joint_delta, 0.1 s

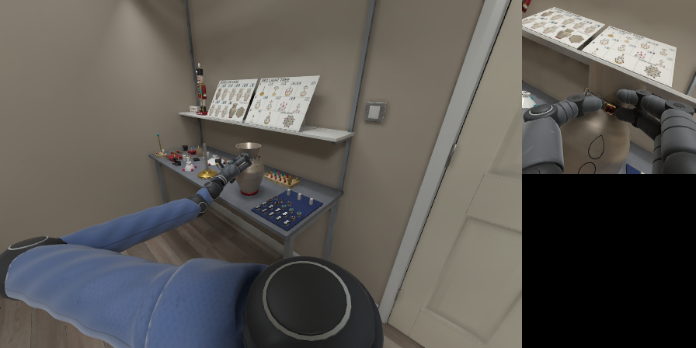R joints 81 -3 102 110 -27 -4 -9, 470 -991 970, -15 -95 28, -89 25 37, 21, tips 0 -23 159, 15 21 160, -15 21 160. Torso joints 432. Base. Head -72 22. Camera 84 -93 1284, 28 -88 -38, -95 -31 0

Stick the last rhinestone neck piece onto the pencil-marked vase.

R501501498509504475505501t500500500i500500500m500500500 B500500500 E500500
